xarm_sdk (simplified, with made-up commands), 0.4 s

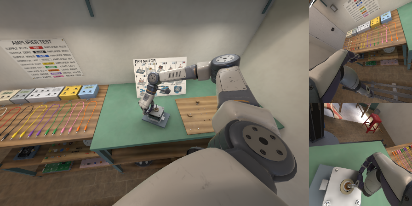R 471 -264 80, -4 -9 -99, -20 98 -8, 0, tips 18 36 106, 19 55 108, 7 45 62, -10 42 56, -22 42 51. L 380 400 386, 0 0 -100, -100 0 0, 96, tips 15 12 123, 21 -106 124, 4 -106 125, -13 -107 122, -28 -104 102. Base. Camera 114 -48 611, 55 -40 -73, -59 -81 0
right.set_servo_cartesian([470.5, -264.0, 80.3, -175.2, -3.2, -169.0])
right.set_gripper_position(0)
right.move_thumb(17.7, 35.5, 106.1)
right.move_index(18.7, 54.8, 108.0)
right.move_middle(6.5, 45.3, 62.4)
right.move_ring(-10.0, 42.1, 56.0)
right.move_little(-21.8, 41.6, 50.8)
left.set_servo_cartesian([380.2, 399.6, 386.2, -180.0, 0.0, -90.0])
left.set_gripper_position(850)
left.move_thumb(15.1, 12.0, 123.1)
left.move_index(21.1, -105.7, 124.2)
left.move_middle(4.0, -106.2, 125.3)
left.move_ring(-12.5, -106.9, 121.5)
left.move_little(-28.1, -104.4, 102.2)
base.move(0.0, 0.0, 0.0)

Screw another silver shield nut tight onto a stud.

right.set_servo_cartesian([469.3, -262.5, 81.6, -176.3, -4.4, -149.2])
right.set_gripper_position(40)
right.move_thumb(18.1, 31.0, 107.2)
right.move_index(19.1, 59.1, 108.1)
right.move_middle(6.5, 44.6, 62.8)
right.move_ring(-10.3, 41.6, 56.3)
right.move_little(-20.9, 40.8, 51.3)
left.set_servo_cartesian([380.5, 400.2, 385.8, -180.0, 0.0, -90.0])
base.move(0.1, 0.1, 0.0)
